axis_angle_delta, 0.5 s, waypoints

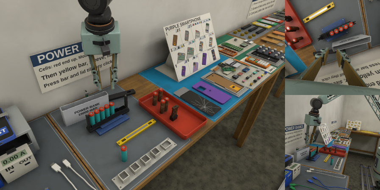R 838 414 130, 13 -8 -99, 53 85 0, 36. Camera 249 767 597, 58 -54 -61, -67 -74 3

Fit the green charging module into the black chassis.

position: 7.2 4.9 -1.6; rotation: -0.09 -0.19 0.98 19.4; gripper: 3.6
